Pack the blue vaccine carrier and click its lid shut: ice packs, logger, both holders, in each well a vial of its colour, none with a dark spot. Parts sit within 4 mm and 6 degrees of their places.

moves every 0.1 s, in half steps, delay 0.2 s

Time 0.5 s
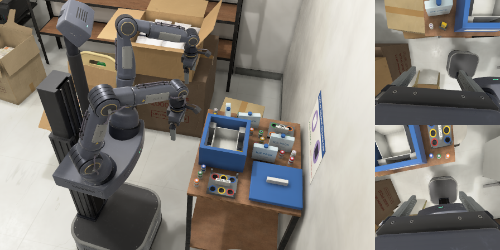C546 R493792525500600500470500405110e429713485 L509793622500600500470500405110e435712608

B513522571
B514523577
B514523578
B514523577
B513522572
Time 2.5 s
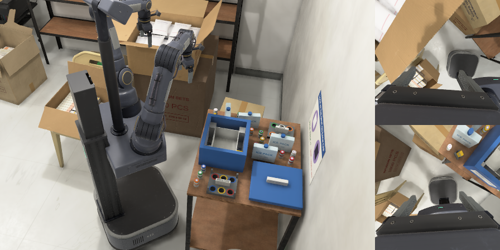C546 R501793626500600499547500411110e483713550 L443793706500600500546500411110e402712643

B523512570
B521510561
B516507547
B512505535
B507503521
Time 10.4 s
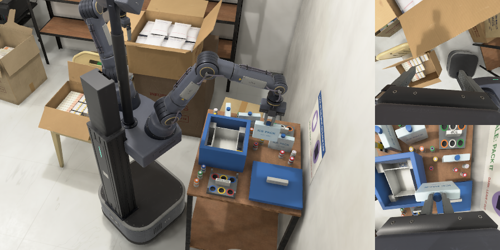C546 R597797542500600500597500475021e523720547 L411793718500600500570500429110e389713646

R385472485500498500500
R385472485
R389472483501498501500
R393474485
R406480487500498500500
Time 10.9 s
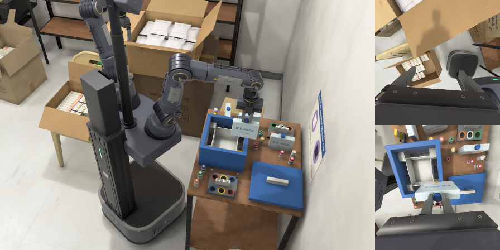C546 R572790538501600499597499476021e496713533 L410793718500600500570500429110e389713646

R421490489
R448522491
R475556496500498503500
R493582498
R499592499500500500500
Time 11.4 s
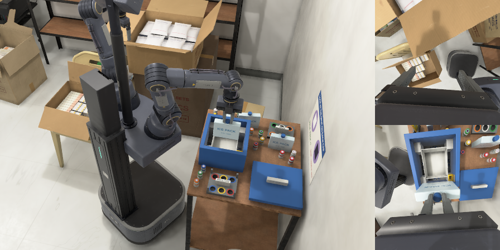C546 R550790535501600500598499478021e474716521 L410793717500600500570500429110e389713646

R499580499
R497564500
R500540500
R500524500
R500510500
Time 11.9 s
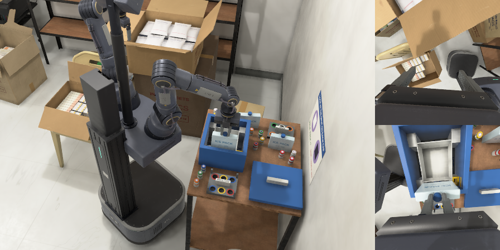C546 R549809535500600500598500478021e480714525 L410793717500600500570500429110e389713646

hold
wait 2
R500500497
R500502494
R499506493501500501500
R500506494
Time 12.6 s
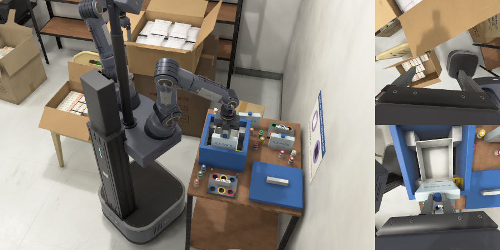C546 R549813535500600500598500478021e483714526 L410793718500600500570500429110e389713646

R500508497
R499508499
R499508499
R499508499
R499506499
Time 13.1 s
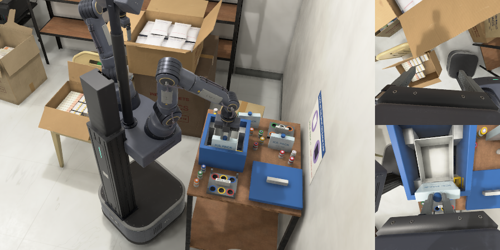C546 R549816534499600500598501478021e485713527 L410793718500600500570500429110e389713646

hold
R500500500
R500498500
hold
hold
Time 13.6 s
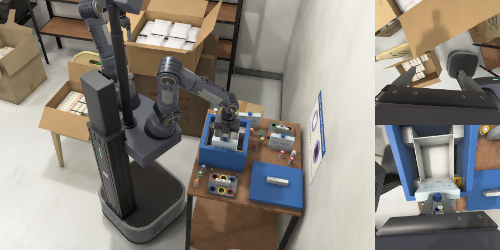C546 R549817534500600500598501478021e486713528 L410793718500600500570500429110e389713646

R499518499
R497542500
R497560500
R500560500
R499554499
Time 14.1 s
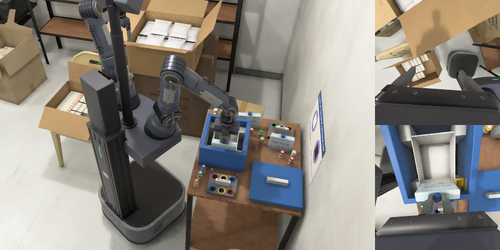C546 R549823534500600500598500478021e489713530 L410793717500600500570500429110e389713646

R499542499500498500510
R499522499500500500507
hold
R499500499
hold
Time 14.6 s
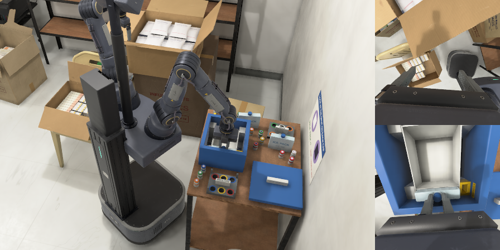C546 R549834534499600500598501479021e502713536 L410793718500600500570500429110e389713646

hold
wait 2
R500476500
R500452500
R504434502
R511432503500500500507
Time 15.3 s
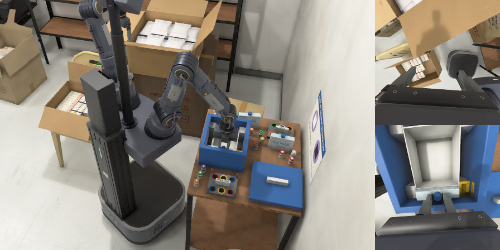C546 R549831534499600500598501478028e500713535 L410793718500600500570500429110e389713646

R539448513
R569474524
R592494532499502501500
R605502536
R608506536
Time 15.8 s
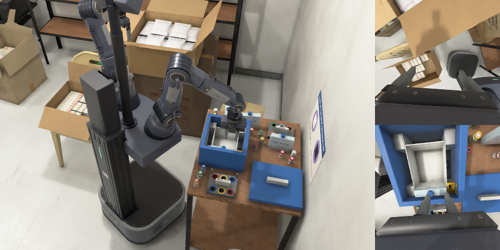C546 R557819536500600500598500478035e495713532 L410793717500600500570500429110e389713646

R609506535501502499500
R606506535
R606506535500502497500
R608506536500502497500
R606504535e579554549
